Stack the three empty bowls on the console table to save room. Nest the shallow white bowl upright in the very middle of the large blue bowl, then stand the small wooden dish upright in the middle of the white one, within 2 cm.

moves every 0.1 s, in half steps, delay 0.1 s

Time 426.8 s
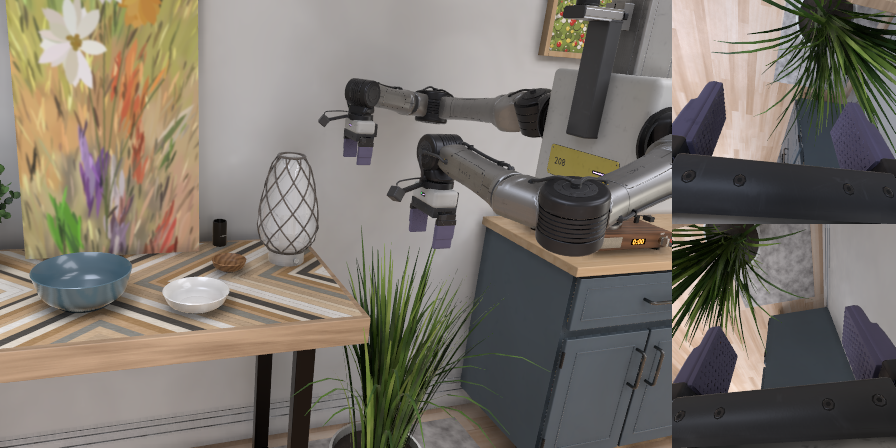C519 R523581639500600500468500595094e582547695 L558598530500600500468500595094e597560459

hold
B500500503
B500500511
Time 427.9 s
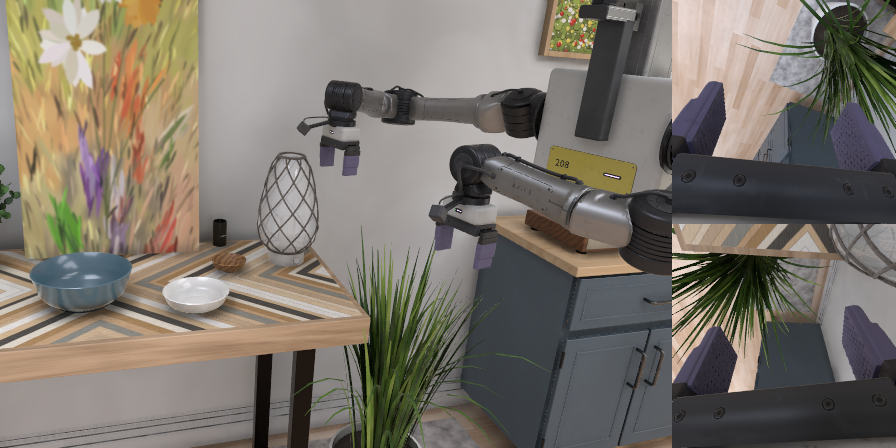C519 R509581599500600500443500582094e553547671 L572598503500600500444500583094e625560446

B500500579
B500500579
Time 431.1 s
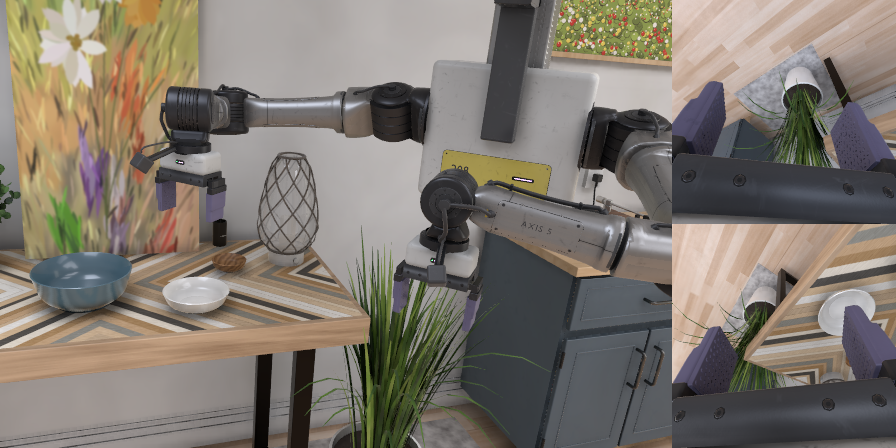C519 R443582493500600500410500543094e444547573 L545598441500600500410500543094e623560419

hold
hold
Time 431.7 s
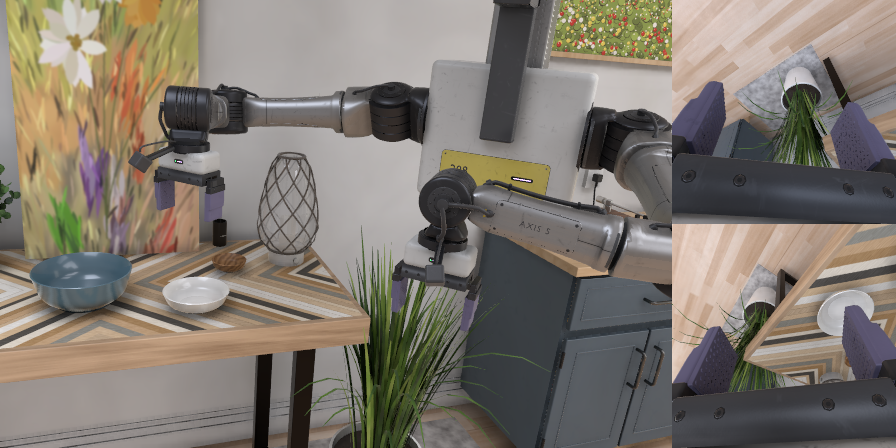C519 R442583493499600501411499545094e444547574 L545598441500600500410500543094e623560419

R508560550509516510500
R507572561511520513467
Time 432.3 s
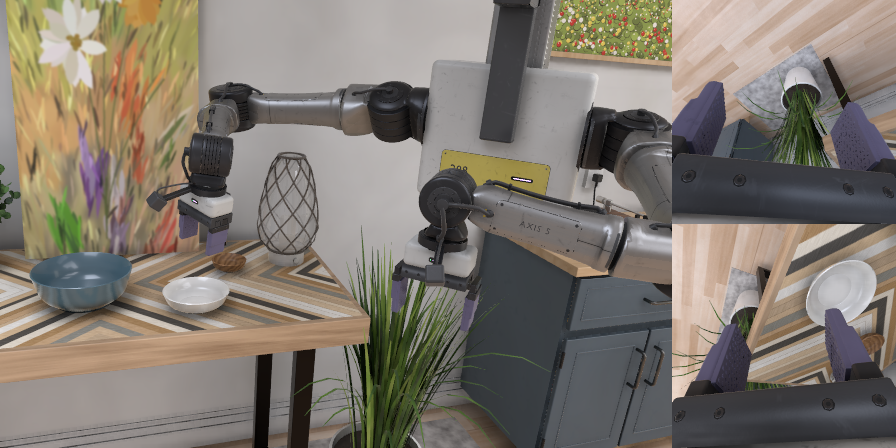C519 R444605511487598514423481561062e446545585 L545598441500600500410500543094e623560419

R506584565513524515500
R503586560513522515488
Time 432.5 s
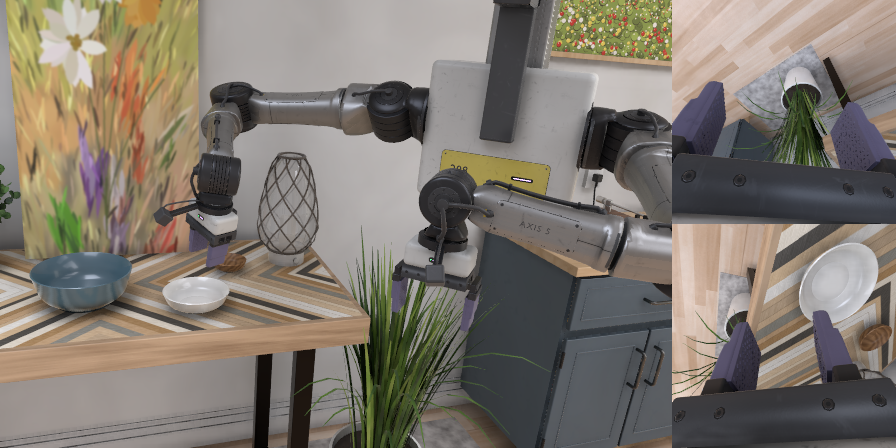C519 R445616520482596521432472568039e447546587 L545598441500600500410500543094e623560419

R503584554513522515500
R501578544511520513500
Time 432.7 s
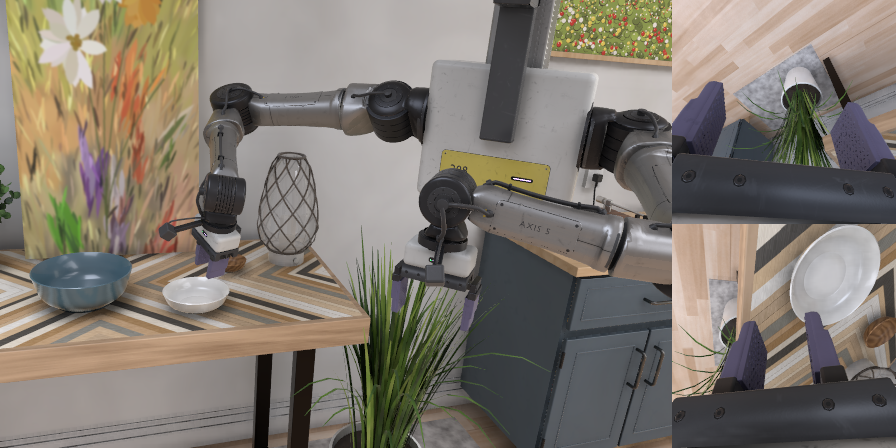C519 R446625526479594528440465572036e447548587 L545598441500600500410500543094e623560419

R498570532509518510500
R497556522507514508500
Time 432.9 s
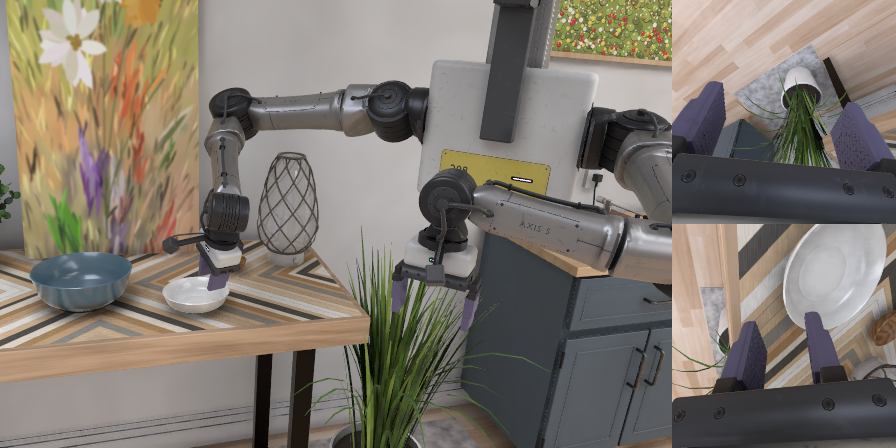C519 R446631529478592532445461574036e447550587 L545598441500600500410500543094e623560419

R497532511504508505500
hold
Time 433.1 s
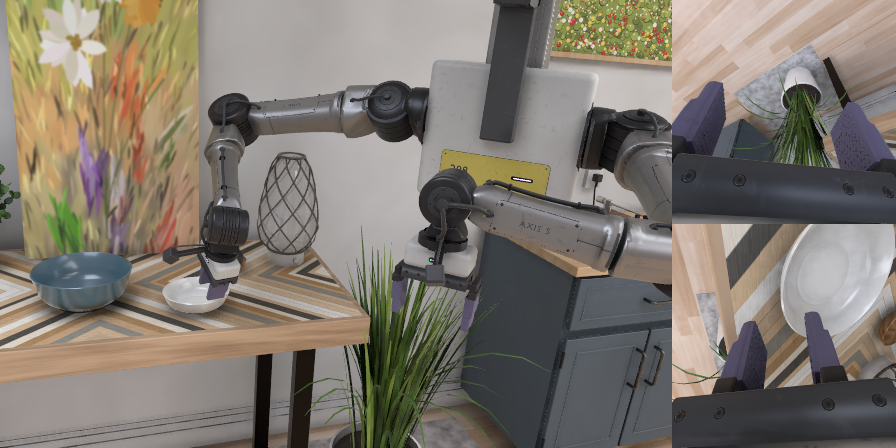C519 R445637531477591535450458575036e447553585 L545598441500600500410500543094e623560419

hold
hold
hold
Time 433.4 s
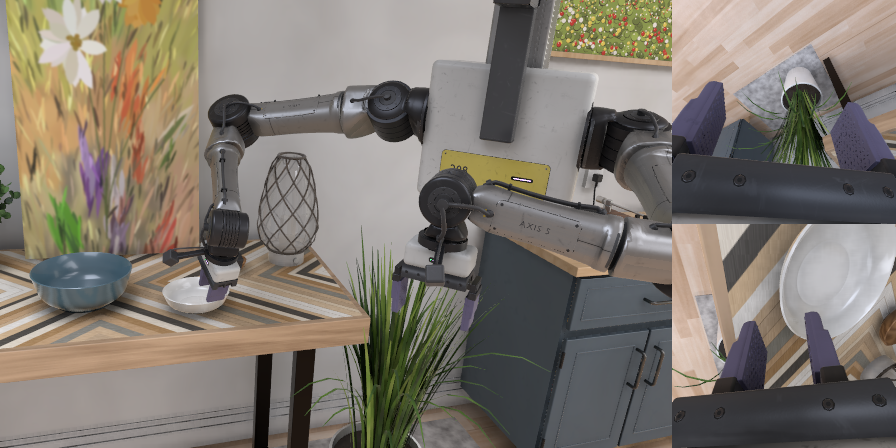C519 R445637532477591535450458575036e447554585 L545598441500600500410500543094e623560419

R497516505
R493532511
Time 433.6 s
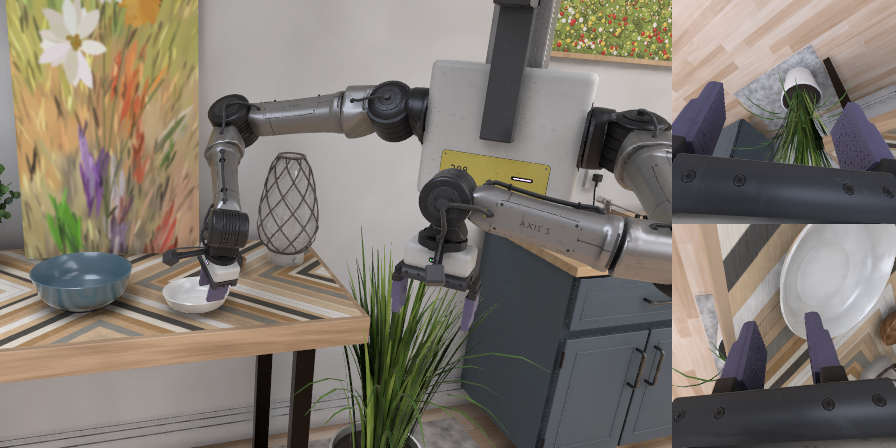C519 R445638532477591535450458576036e447554585 L545598441500600500410500543094e623560419

R490540516
R490540516500498500500
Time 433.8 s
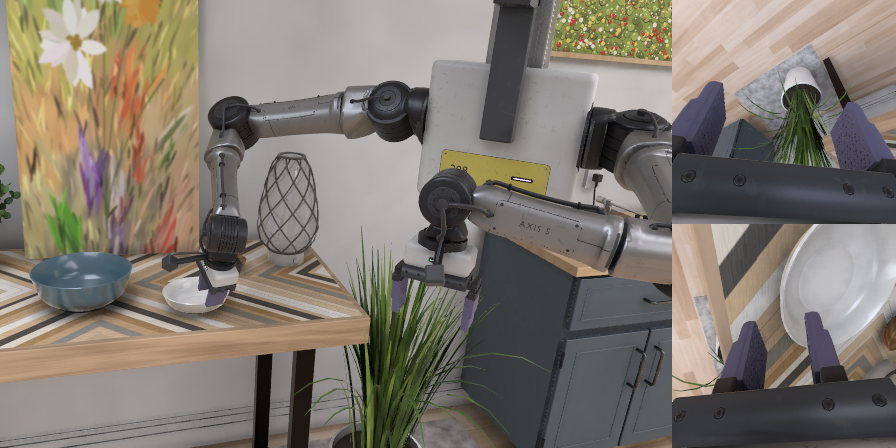C519 R444643533477591535450458575036e447555585 L545598441500600500410500543094e623560419

R492534515
R495526510
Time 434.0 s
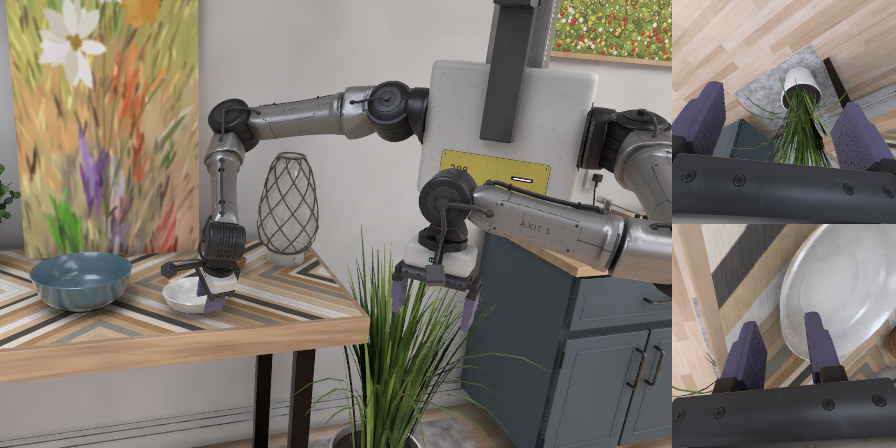C519 R443646535476591535449458575036e447556585 L545598441500600500410500543094e623560419

R497514505
hold
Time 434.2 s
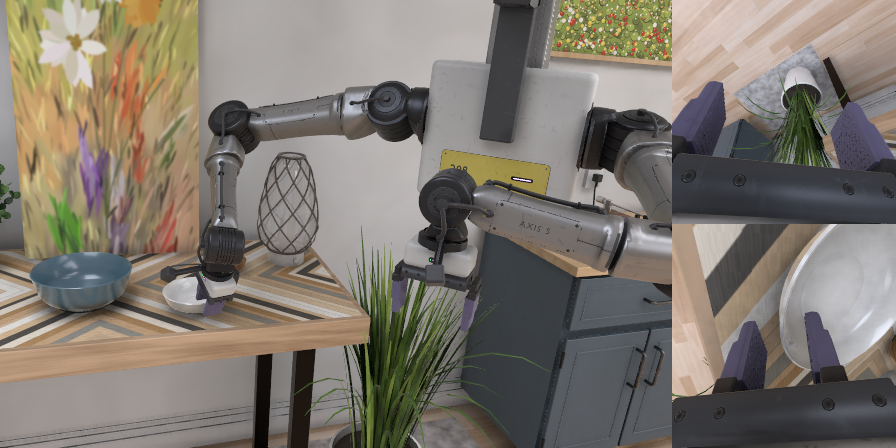C519 R443648536476591535449458575036e448557584 L545598441500600500410500543094e623560419

hold
R500500500500500500464
hold
R500500500
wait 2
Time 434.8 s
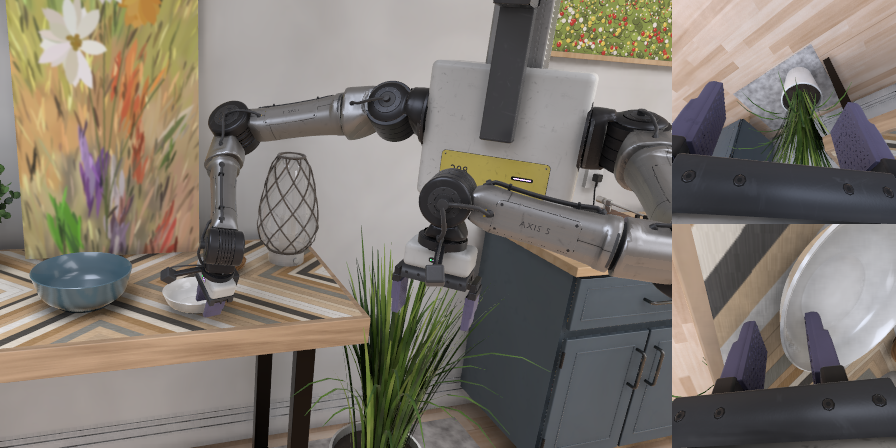C519 R443649536476591535449458575036e448557584 L545598441500600500410500543094e623560419

hold
hold
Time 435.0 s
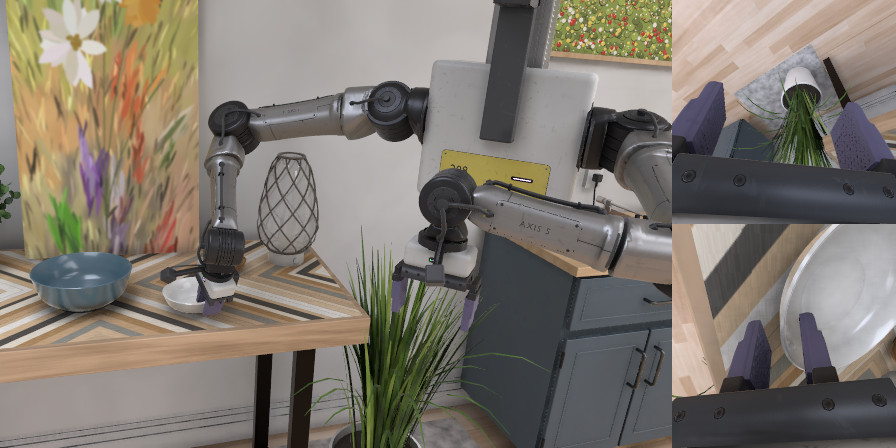C519 R443649536476591535449458575024e448557584 L545598441500600500410500543094e623560419

hold
hold
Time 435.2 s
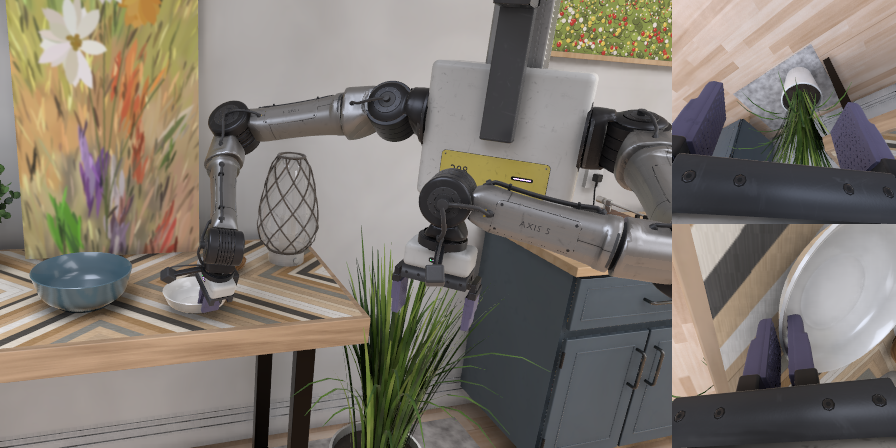C519 R442648536476591535449458575008e448557584 L545598441500600500410500543094e623560419

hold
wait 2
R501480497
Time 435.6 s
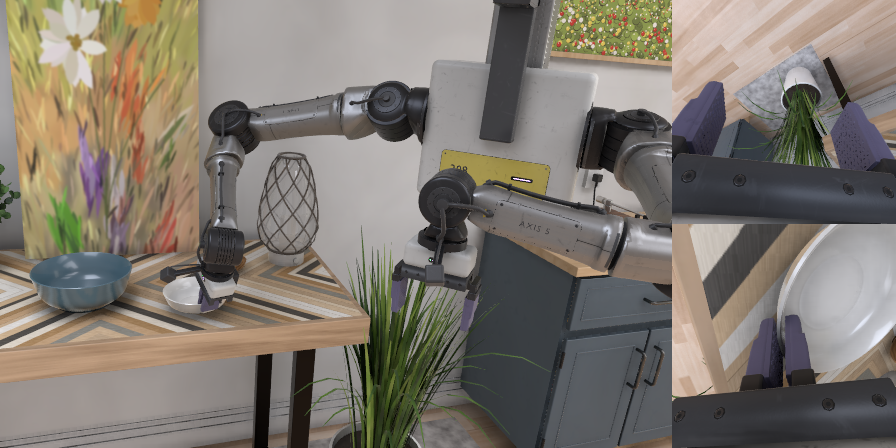C519 R442648536476591535449458575007e448557585 L545598441500600500410500543094e623560419

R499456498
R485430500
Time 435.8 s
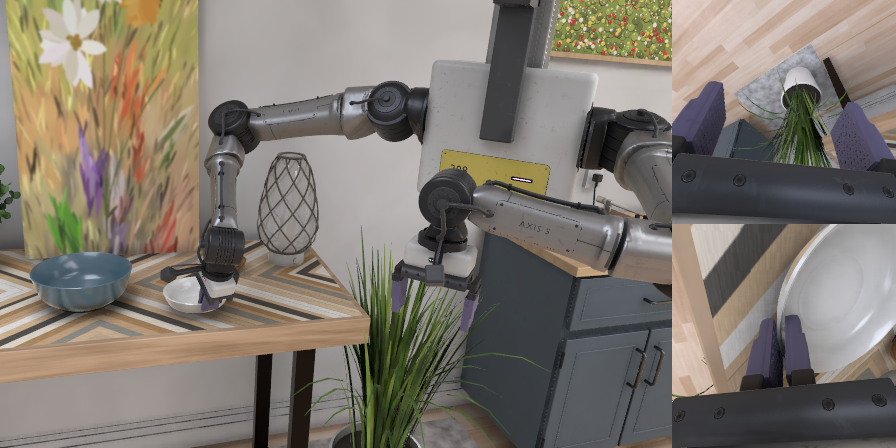C519 R443647536477591535449458575007e448556585 L545598441500600500410500543094e623560419

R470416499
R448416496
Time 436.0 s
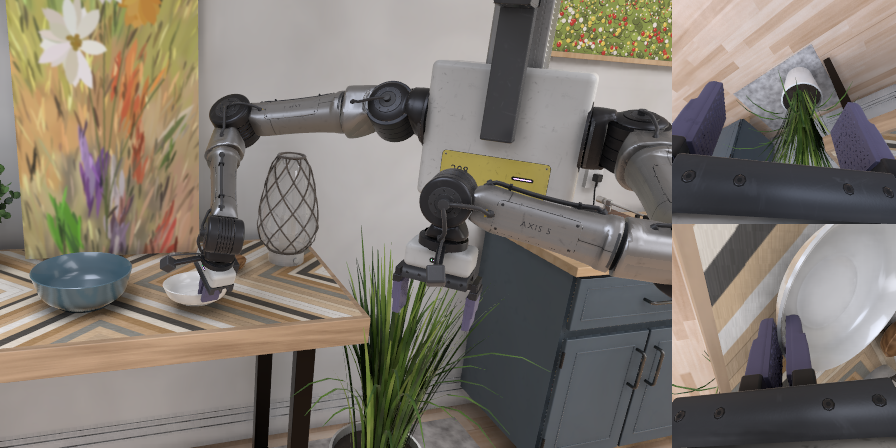C519 R441638536476591535449458575011e447549588 L545598441500600500410500543094e623560419

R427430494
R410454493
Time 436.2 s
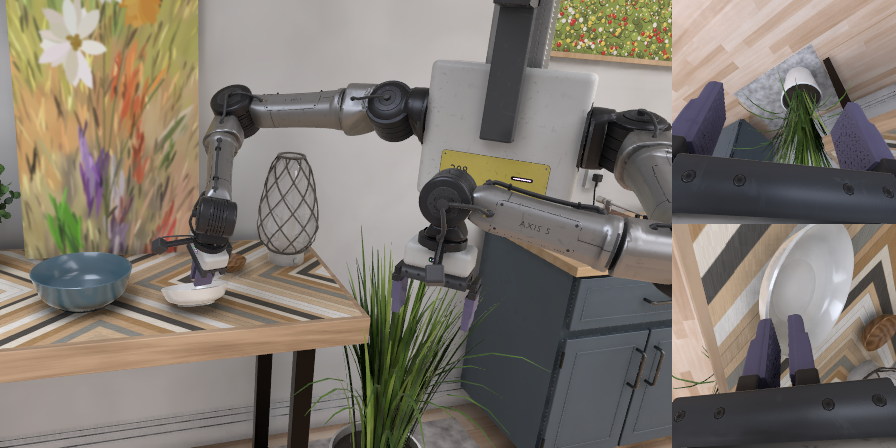C519 R437631535476591535449458575009e447547589 L545598441500600500410500543094e623560419

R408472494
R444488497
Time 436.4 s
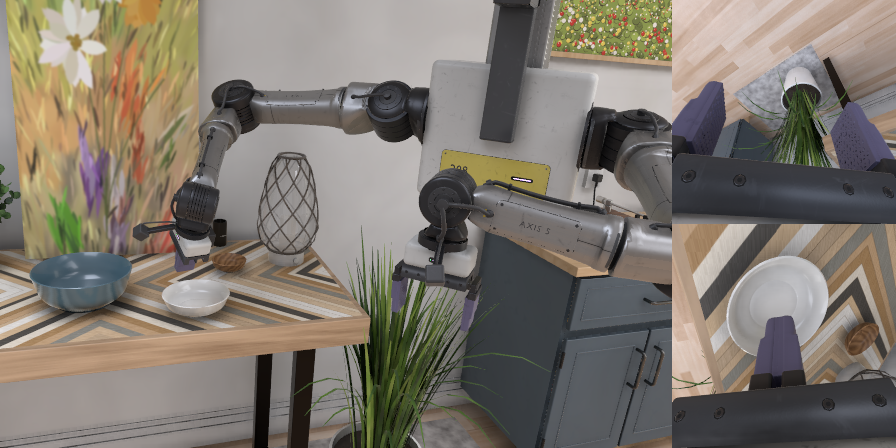C519 R424625534477591535449458575000e447545590 L545598441500600500410500543094e623560419

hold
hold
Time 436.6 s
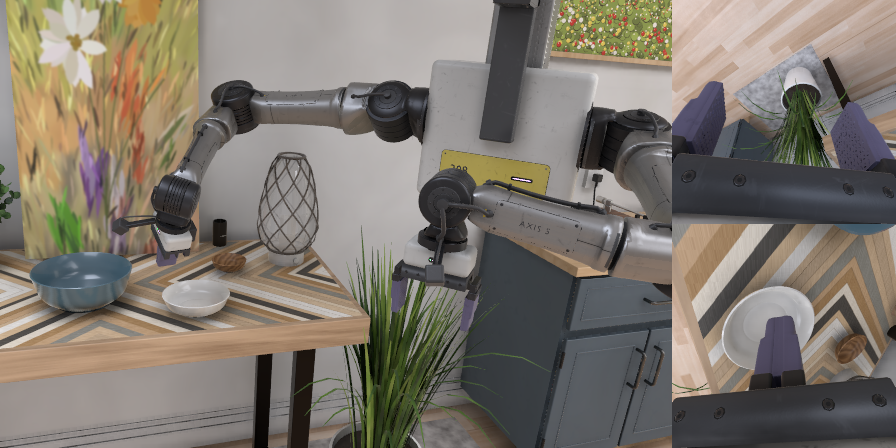C519 R420624534477591535449458575000e447545589 L545598441500600500410500543094e623560419

R520510496500500500536
R539520490
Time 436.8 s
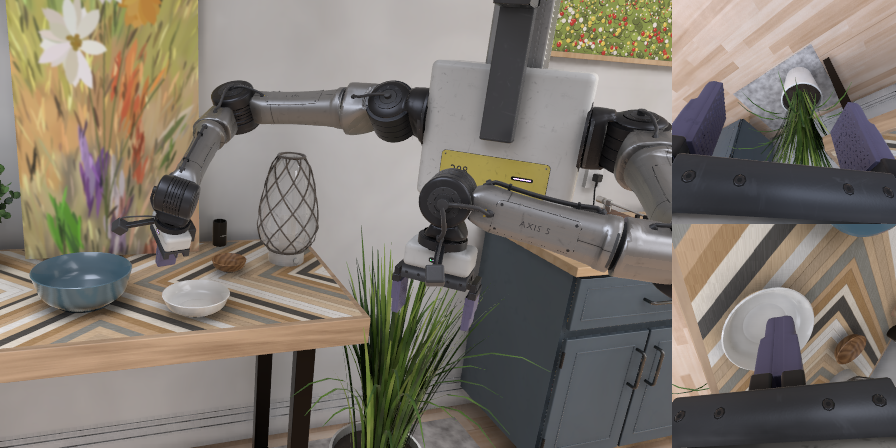C519 R420624534477591535449458575000e447545589 L545598441500600500410500543094e623560419

R560532485
R574538482
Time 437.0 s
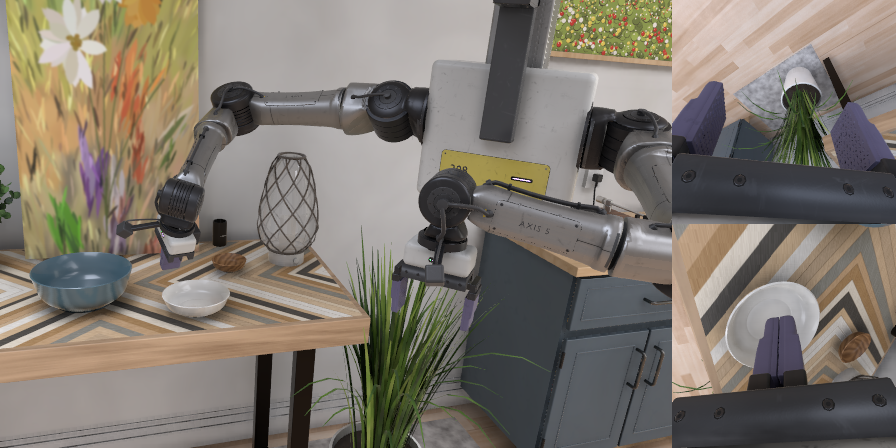C519 R425626533477591535449458575008e447548588 L545598441500600500410500543094e623560419

R578540481
R574536480
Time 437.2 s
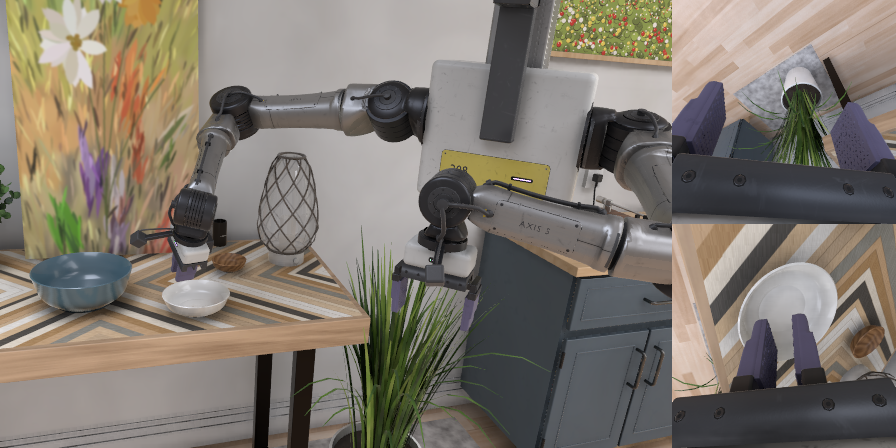C519 R432630531477591535449458575022e447549587 L545598441500600500410500543094e623560419

R564532484
R551526488
